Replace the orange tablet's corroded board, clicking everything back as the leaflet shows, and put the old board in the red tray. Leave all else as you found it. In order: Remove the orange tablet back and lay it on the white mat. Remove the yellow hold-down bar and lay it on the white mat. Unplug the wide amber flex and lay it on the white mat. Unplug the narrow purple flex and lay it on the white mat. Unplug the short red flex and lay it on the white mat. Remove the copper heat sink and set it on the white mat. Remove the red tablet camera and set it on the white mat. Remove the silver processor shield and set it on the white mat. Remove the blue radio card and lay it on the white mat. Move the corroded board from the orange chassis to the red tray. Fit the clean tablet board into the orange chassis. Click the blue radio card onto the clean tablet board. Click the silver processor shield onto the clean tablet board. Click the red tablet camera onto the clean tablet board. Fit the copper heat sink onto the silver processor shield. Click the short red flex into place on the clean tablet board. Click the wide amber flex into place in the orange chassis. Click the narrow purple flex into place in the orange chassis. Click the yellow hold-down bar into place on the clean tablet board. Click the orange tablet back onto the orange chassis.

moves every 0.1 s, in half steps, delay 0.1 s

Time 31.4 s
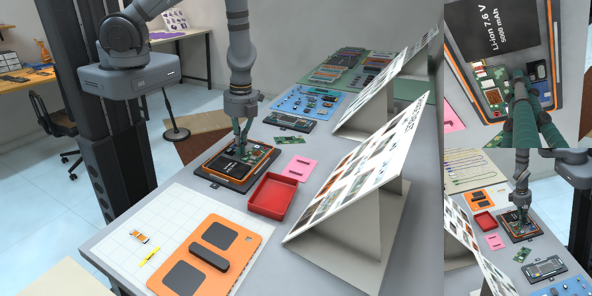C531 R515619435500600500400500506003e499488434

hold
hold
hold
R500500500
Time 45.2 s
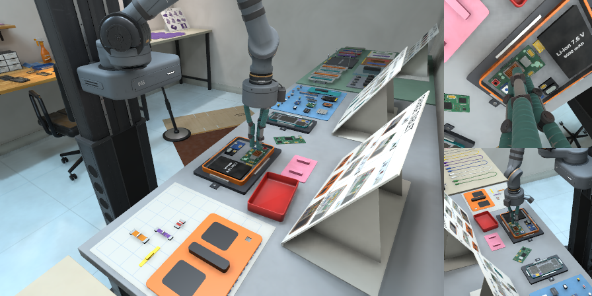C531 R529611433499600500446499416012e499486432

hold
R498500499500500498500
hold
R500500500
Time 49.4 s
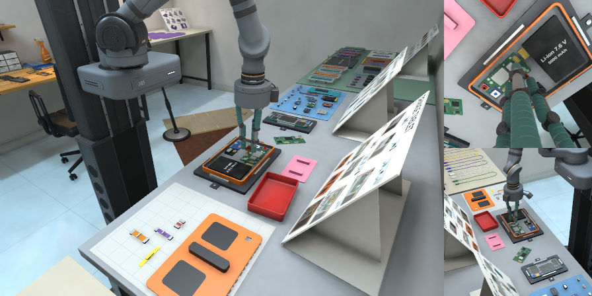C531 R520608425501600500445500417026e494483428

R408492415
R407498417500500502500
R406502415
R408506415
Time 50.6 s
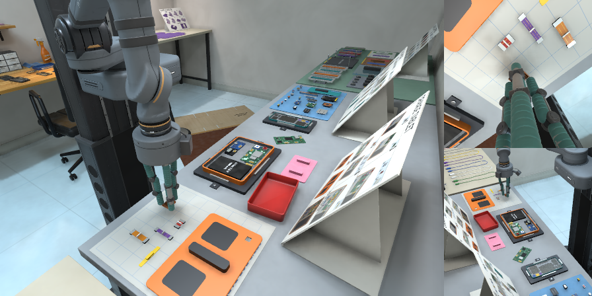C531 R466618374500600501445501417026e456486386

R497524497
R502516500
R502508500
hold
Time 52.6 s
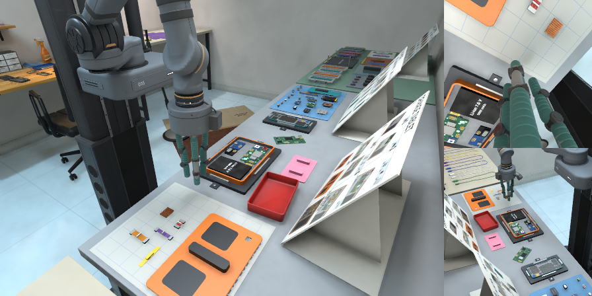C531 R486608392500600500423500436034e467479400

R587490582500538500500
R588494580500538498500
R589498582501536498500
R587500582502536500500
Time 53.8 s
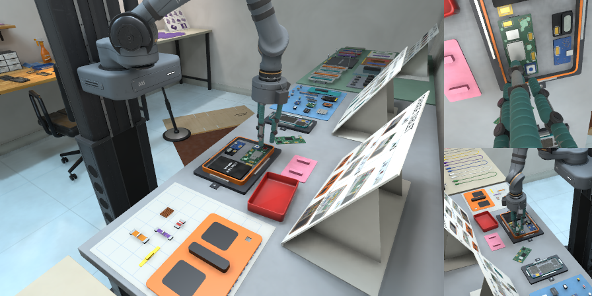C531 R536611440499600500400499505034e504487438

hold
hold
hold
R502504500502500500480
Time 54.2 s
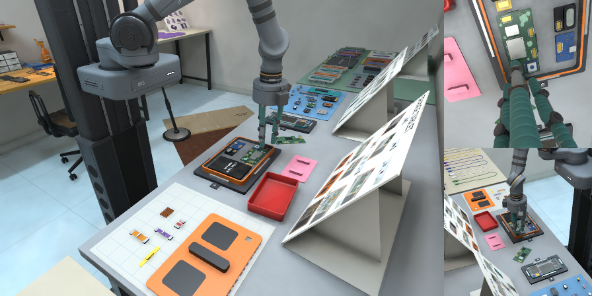C531 R537613441500600500400500506034e506489439

R502510500
R500514498
R500514500
R500512500
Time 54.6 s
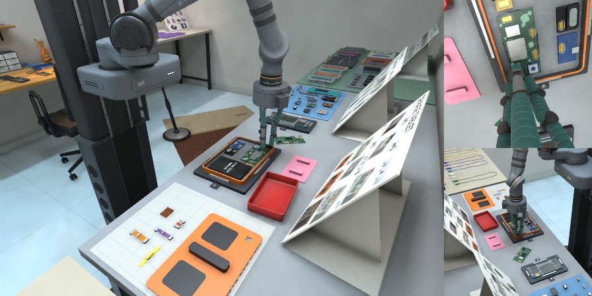C531 R537615441500600500400500506018e506490438

R500512500
R500514500
R500512500
R500508500
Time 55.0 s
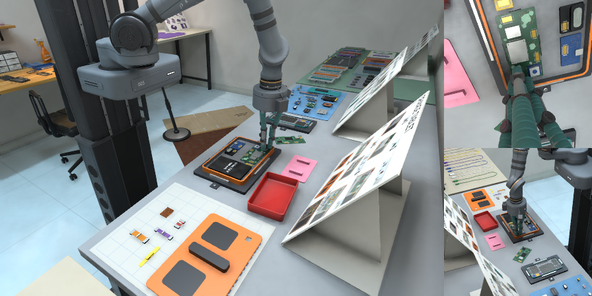C531 R537618441500600500400500506014e508492438

hold
hold
R500502500500500500493
hold
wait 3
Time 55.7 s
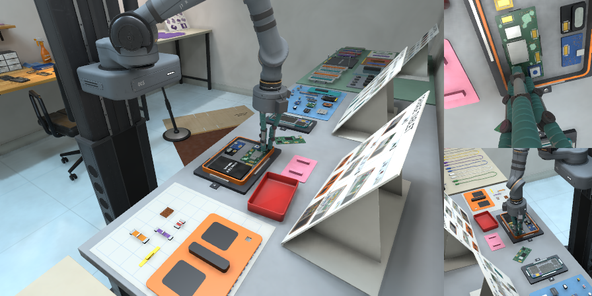C531 R537618441500600500400500506014e508493438

hold
hold
hold
hold
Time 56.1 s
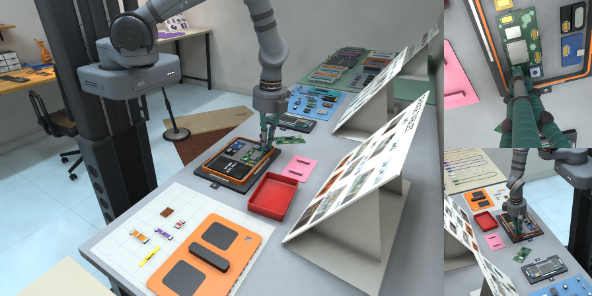C531 R537618441500600500400500506009e508493438

R500500500500500500497
R502500501
R505500503
R507498503
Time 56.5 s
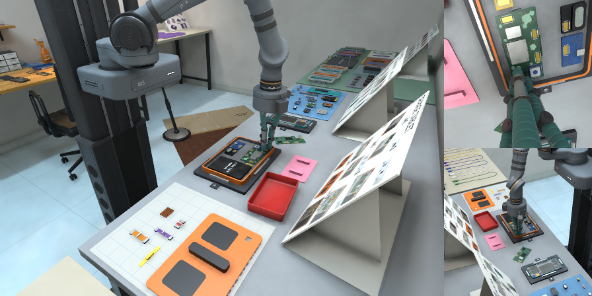C531 R537618441500600500400500506009e508493439

R507496503
R504492501
R502490500
R502490500
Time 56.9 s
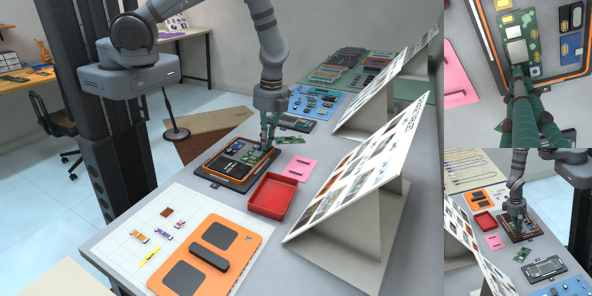C531 R537617441500600500400500506009e508492439

hold
hold
hold
hold
R497486497
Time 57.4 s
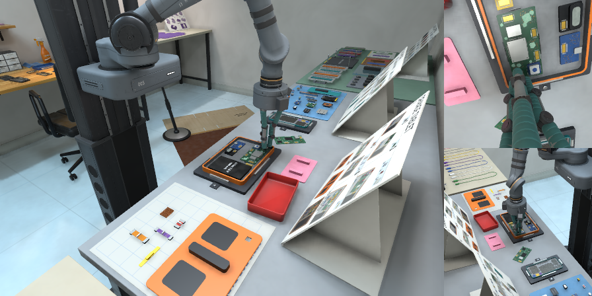C531 R537616441500600500400500506009e507491439

R489470490
R467462465
R442466437
R425474417500502500500
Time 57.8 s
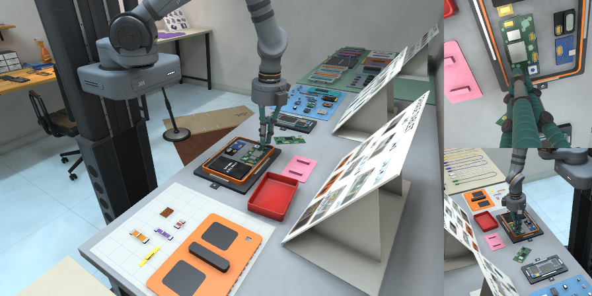C531 R534611438500600500400500506009e503487436

R417484408
R412492405500502502500
R413496407500502502500
R414500405
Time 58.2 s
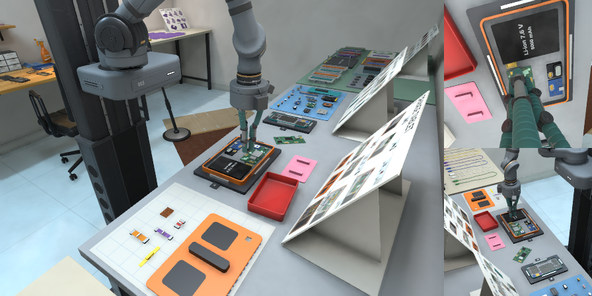C531 R517607419501600500400501507009e491480422

R414504405499504502500
R414510405
R415514409500502500500
R415520409500502500500
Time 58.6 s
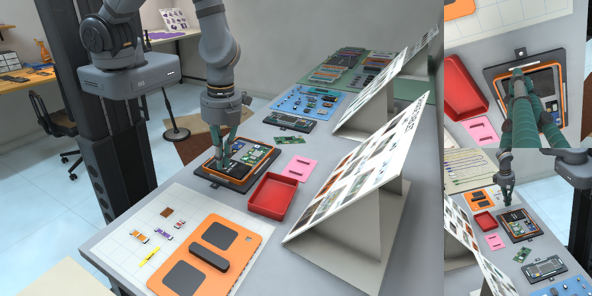C531 R499608398500600500400500509009e478479407

R417528408e442524427
R429540422498502500500e454534435
R445546439498502500500e470542443
R467542465e487536462
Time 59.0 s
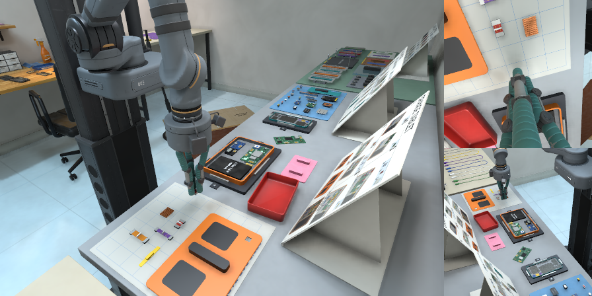C531 R481614379500600501401500510009e466484391

R486532485
R497522497
R501516498
hold
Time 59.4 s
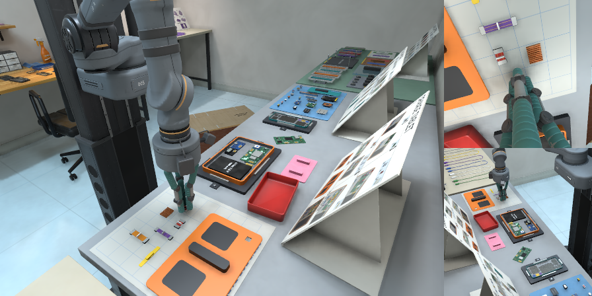C531 R477621374500600500401500511009e465491385

R500504500
hold
hold
R500502500500500500509
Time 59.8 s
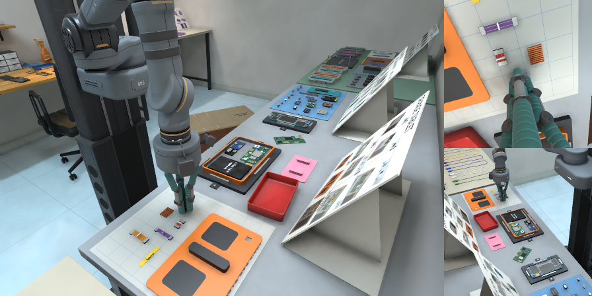C531 R477622374500600500401500511009e465491385

R500500500
hold
R500500500
hold
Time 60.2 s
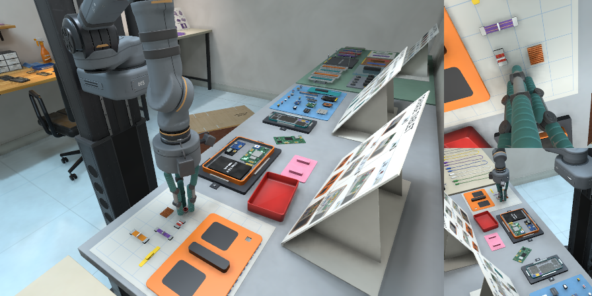C531 R477622374500600500401500511018e465491385

R500496500
R502482501
R506466507500498500500
R525452529500486500500
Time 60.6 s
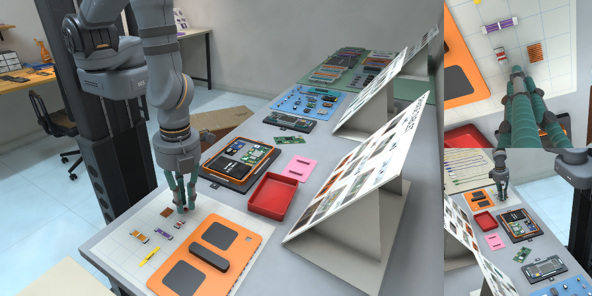C531 R477619374500600500401500511018e465490386

R548446555500472500500
R569454576500460502500
R580468588500452502500
R585480593500448502500
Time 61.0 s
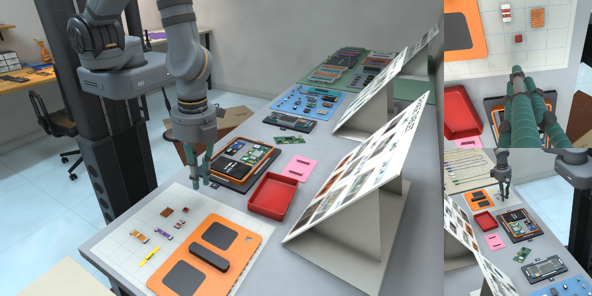C531 R488609387500600499401500488018e468481397

R586486595502448500500
R586492597502448500500
R586498595502450500500
R586504595502450500500
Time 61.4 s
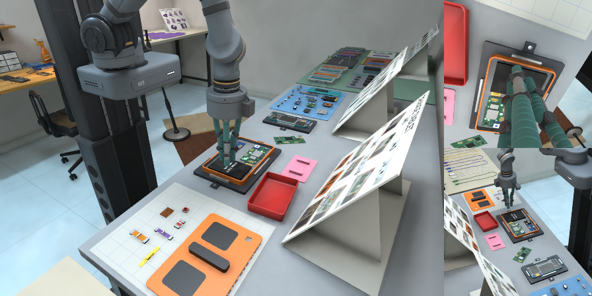C531 R507606408500600500413500451018e481479413

R585508593502450500500
R578516589500452500500
R569522576500458500500e550532554
R547526553501472498500
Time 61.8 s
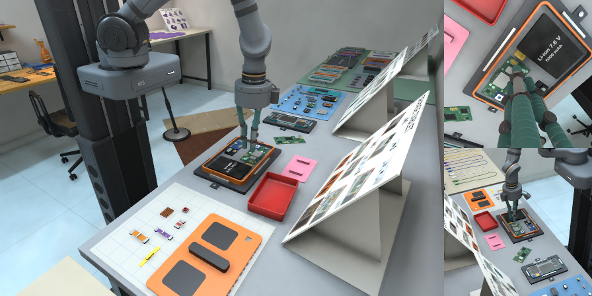C531 R524609427499600499436499423018e495482427

R527526529501484498500
R511516512
hold
R500500500
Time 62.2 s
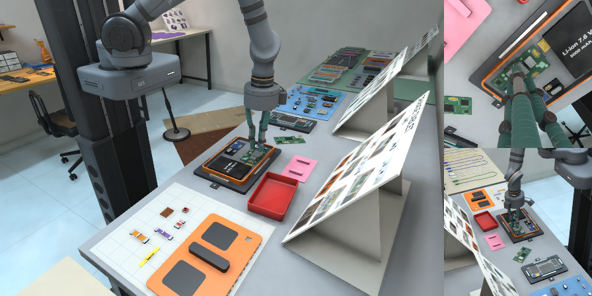C531 R529613433500600500445499417018e501488433

hold
hold
hold
R500504500500500500521
R498510500
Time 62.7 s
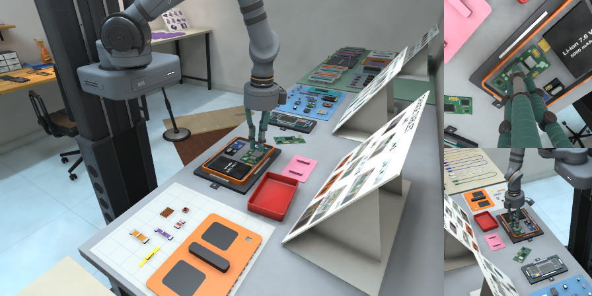C531 R529613433500600500445500417018e501488433

R498512500
R498512500
R498512500
R498512500
